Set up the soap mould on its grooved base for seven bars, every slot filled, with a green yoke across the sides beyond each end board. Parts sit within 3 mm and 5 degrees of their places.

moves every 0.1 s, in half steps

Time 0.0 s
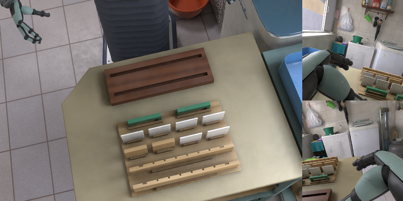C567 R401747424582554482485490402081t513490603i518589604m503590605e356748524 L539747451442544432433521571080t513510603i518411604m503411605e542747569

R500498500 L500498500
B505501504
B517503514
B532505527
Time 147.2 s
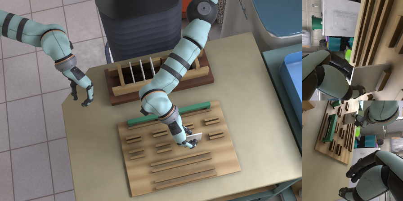C567 R430767369476585453589499454021t513522605i518556605m503556605e353709425 L515791345556582512478500598015t513475605i518447606m504446606e524733424

hold
hold
hold
Lt500494499i500504499m500503499
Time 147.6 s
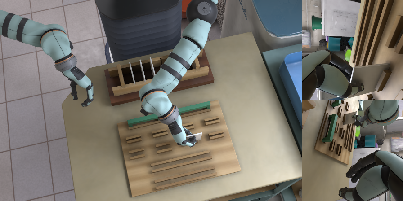C567 R430767369476585453589499454021t513522605i518556605m503556605e353709425 L515791345556582512478500598001t513469605i518455605m504455604e524733424

Lt500491498i500505499m500504499
Lt500488497i499506499m500505499
Lt500486496i499507498m500506498
Lt501484495i499508497m500507497
Lt501483493i499508496m500507495
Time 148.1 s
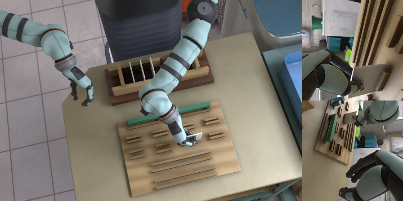C567 R430767369476585452589499454021t513522605i518556605m503556605e353709425 L514791345556582512478500598000t513467605i517456605m503456605e524733424

hold
hold
L502476505t499497498i501501499m501501499
L502452505500502500500t499496497i502502498m502502499
L501432507500512500500t500494497i502504498e551474491
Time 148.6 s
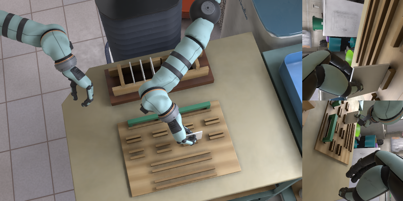C567 R430767369476585453589499454021t513522605i518556605m503556605e353709425 L514786345556582512479500598001t512468604i518455605m503455604e527732423

L500420513500522500500t500492496i501505497m502504498e568470492
L497426525500530500500t501489496i500506498m501505498e574476497
L491440538500534500500t501487496i499507498m500506497
L486462549500536500500
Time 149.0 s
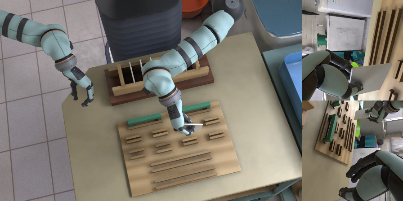C567 R430767370476585453589499454021t513522605i518556605m503556605e353709425 L513772350557582499501501600000t513468604i520456604m505455604e544727423

L482480553502536501500
L480492557503538499500
L482496558501538498500
L482498558502536501500
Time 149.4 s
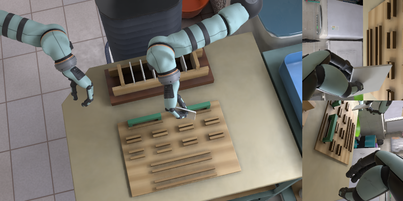C567 R430767369476585453589499454021t513522605i518556605m503556605e353709425 L509769361555582483529501596000t513468604i519456605m505455604e557728427

L479496559502538501500e541496517
L479498559502538501500e539492516
L482498558502538501500
L482498558502538501500
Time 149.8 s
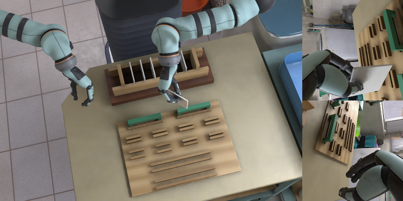C567 R430767370476585453589499454021t513522605i518556605m503556605e353709425 L504769373548582468555500583000t513468604i519456605m505455604e566727431

L482498558500538500500
L483498560500538500500
L485500561503538499500
L485500559502538501500
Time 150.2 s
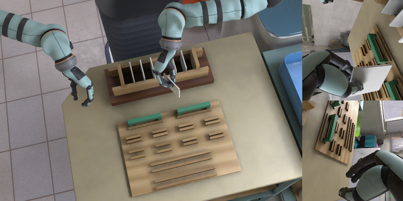C567 R430767370476585452589499454021t513522605i518556605m503556605e353709425 L500769385537582456577500564000t513468604i519456605m505455604e573726435

L487502560500538500500
L489504561500538500500
L490504564502538501500
L491504562502536501500
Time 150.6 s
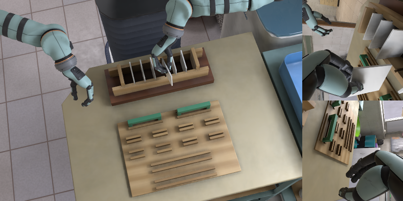C567 R430767369476585452589499454021t513522605i518556605m503556605e353709425 L496770398523582447592500540000t513468604i519456605m505455604e580726441

L491506557502532501500e523488517
L491508547500524500500
L493508534500514500500
L497506521
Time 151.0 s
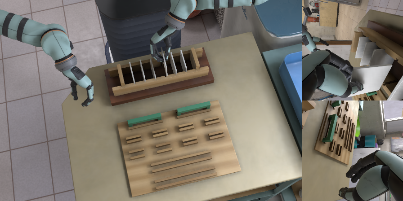C567 R430767370476585453589499454021t513522605i518556605m503556605e353709425 L494772408513582444597500523000t513468604i519456605m505455604e584725444

L499500506502502501500
hold
hold
L501498503
hold
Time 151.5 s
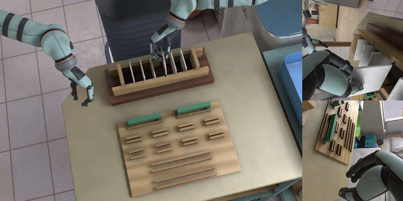C567 R430767369476585452589499454021t513522605i518556605m503556605e353709425 L494772408512582444598500522000t513468604i519456605m505455604e584726444

L500498504496500500500
L498498508488496501500
L498502510486494502500
L497506507486496502500
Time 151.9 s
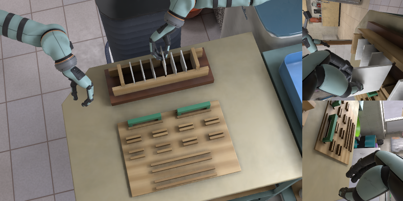C567 R430767370476585453589499454021t513522605i518556605m503556605e353709425 L494772409513578439597503524000t513468604i519456605m505455604e584730445

L499506506490496502500
L500504504
L500504504498500499500
L500506504496500498500
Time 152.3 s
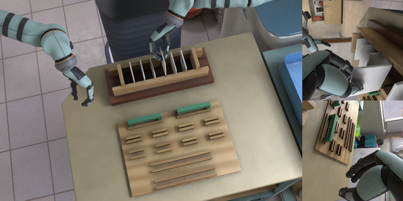C567 R430767370476585453589499454021t513522605i518556605m503556605e353709425 L493774409514576436597504526000t513468604i519456605m505455604e583734447

L499504506
L499502506
L500500504504500502500
L502500501507500503500
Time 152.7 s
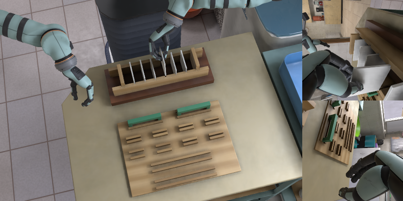C567 R430767370476585452589499454021t513522605i518556605m503556605e353709425 L493775410514576436597504526000t513468604i519456605m505455604e583736447

L502500496508500502500
L502500496508500502500
L502504496508500502500
L502508496506500501500
